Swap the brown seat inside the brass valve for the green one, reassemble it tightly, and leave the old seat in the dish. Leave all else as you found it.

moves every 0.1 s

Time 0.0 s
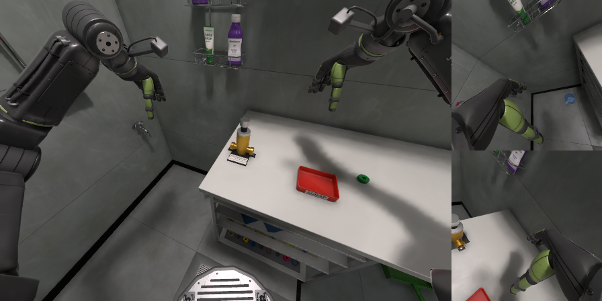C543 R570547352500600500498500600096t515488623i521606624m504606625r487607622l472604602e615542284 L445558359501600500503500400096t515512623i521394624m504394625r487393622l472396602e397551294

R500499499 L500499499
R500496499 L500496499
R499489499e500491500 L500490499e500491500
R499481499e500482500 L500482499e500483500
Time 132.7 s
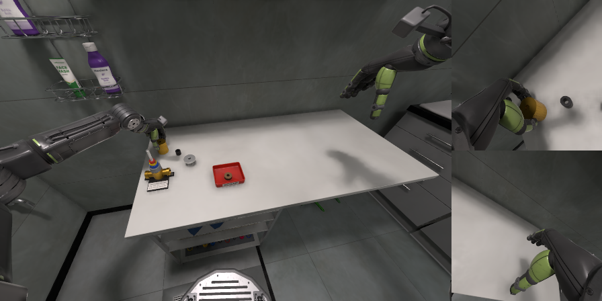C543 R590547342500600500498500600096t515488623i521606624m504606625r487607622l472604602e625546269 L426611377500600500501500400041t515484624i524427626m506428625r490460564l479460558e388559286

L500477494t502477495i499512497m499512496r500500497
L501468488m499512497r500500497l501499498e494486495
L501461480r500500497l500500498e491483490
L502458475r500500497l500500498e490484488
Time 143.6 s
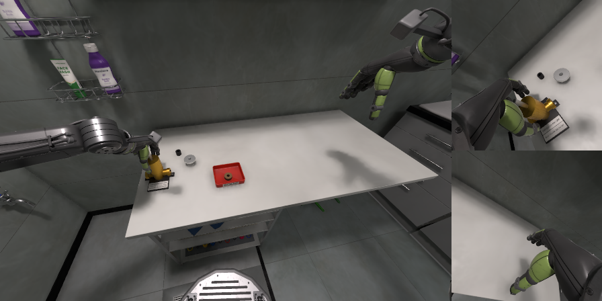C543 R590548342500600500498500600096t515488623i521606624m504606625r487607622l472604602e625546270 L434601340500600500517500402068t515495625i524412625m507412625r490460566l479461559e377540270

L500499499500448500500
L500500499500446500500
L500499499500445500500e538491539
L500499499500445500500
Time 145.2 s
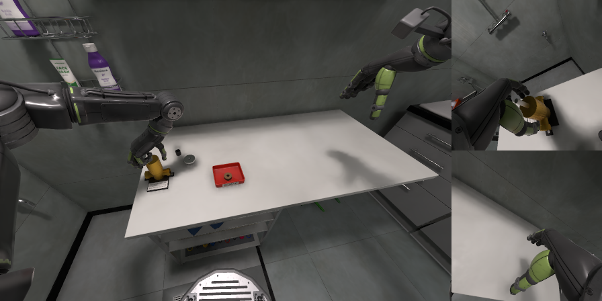C543 R590548342500600500498500600096t515488623i521606624m504606625r487607622l472604602e625546269 L434600339499600500591501542060t515491625i524416625m507417625r490460566l479461559e410530298

L499499499500504499500t500490500i500512500m500512500
Lt500490500i500511500m500511500
L499499500t499490500i499500500m499500500
L500499500501501500500t500497499i499503499m499502499
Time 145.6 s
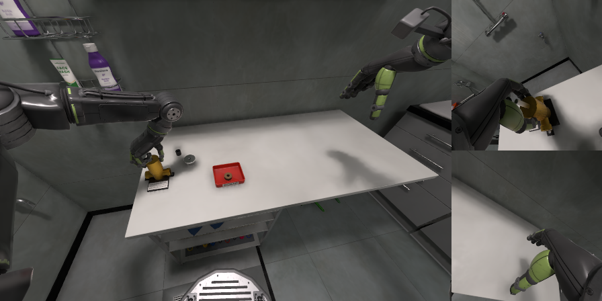C543 R590548342500600500498500600096t515488623i521606624m504606625r487607622l472604602e625546270 L434600339500600500592500539042t515483625i524425626m507426626r490460566l479461559e409530298

L500500500501507500500t501488497i499507498m500506497r500500497l500500498
L499500499500515500500t502482495i499513497m500512496
L498499499500528500500t502481496r500500497l501500497
L498498500500540500500t502480496i499514498m500512497r500500497
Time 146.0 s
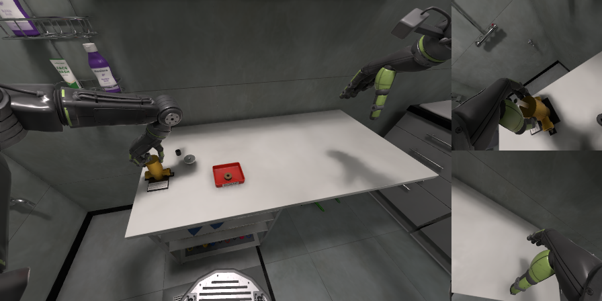C543 R590548342500600500498500600096t515488623i521606624m504606625r487607622l472604602e625546269 L434601339500600500599500515040t515482624i524425625m506427625r490460563l479461557e406529295

L499498500500548500500i499513498l501499497e477492481
L499499500500553500500r500500497
L500499500500554500500r500500497l500500498e467499471
L500499499499554500500l500500498
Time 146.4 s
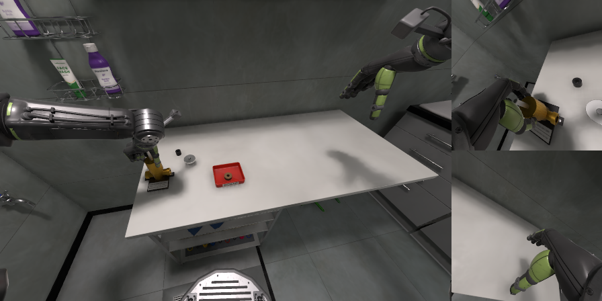C543 R590548342500600500498500600096t515488623i521606624m504606625r487607622l472604602e625546270 L434601340500600500587500450040t515482624i524426625m506427625r490460560l479460554e394527285

L501499499499554500500r500499497l500500498e458521463
L501499499500554500500
L501499499500551499500
L501499499500546499500r500499499l500499499
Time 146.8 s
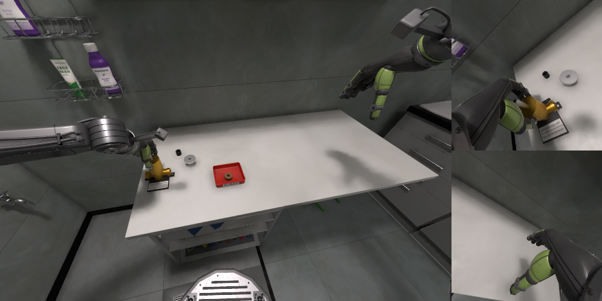C543 R590548342500600500498500600096t515488623i521606624m504606625r487607622l472604602e625546269 L434601340500600500514500401040t515482624i524426625m506427625r490459557l479460552e378536269

L501499498499542500500e486508477
L501500498499539500500
L501500498499536499500r499499499l500499499
L501499498499535499500
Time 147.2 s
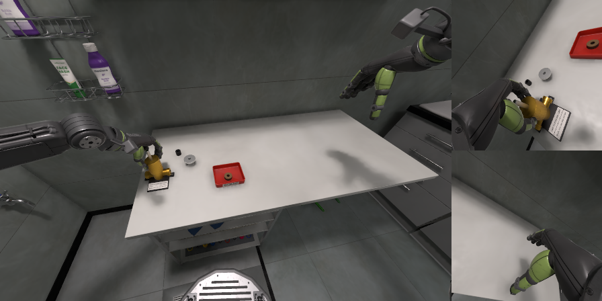C543 R590548342500600500498500600096t515488623i521606624m504606625r487607622l472604602e625546269 L434600340499600501456500410040t514482624i524426625m506427625r490458556l478459551e374540262

L501500498499535500500
L501500498499535500500
L501500498498538500500
L501500498498542500500
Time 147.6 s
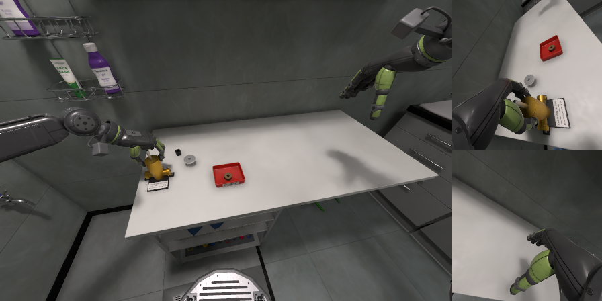C543 R590548342500600500498500600096t515488623i521606624m504606625r487607622l472604602e625546269 L434600341499600501415500447040t515482624i524426625m506427625r490458556l478458551e375543266

L501500498498546500500
L501500498498550500500e522505537
L501500497498554500500
L500500497499555500500e533503542
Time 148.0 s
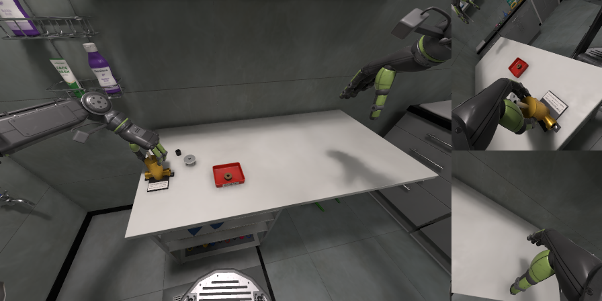C543 R590548342500600500498500600096t515488623i521606624m504606625r487607622l472604602e625546269 L434600340500600500402500518040t514482624i524426625m506427625r490458556l478458551e383546280

L500500497499555500500t504478495r500499500
L500500497499555501500e538499535
L499500497500554501500
L499499497500552501500
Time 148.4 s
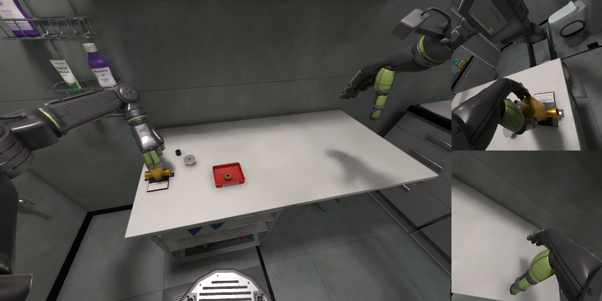C543 R590548342500600500498500600096t515488623i521606624m504606625r487607622l472604602e625546269 L435601340500600501447500585040t516483624i524426625m506428625r490457556l478458551e398546295

L499499498499548501500e528494517
L499499498499537501500e521489511
L498499498500525500500e512489505
L498499499500512500500
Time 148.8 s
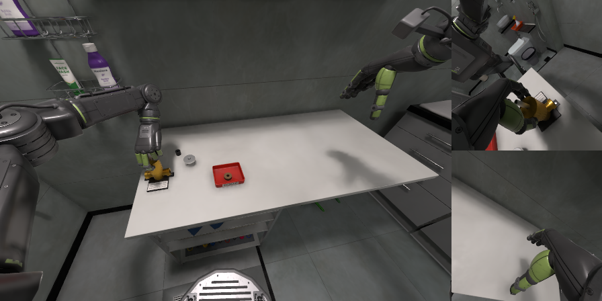C543 R590548342500600500498500600096t515488623i521606624m504606625r487607622l472604602e625546269 L435601339500600500498500600040t517483624i524427625m506429625r490457556l478458551e407543300

Lt501478495i499511498m499509497
hold
hold
L499499499500498500500t501482496i499509498m500507498
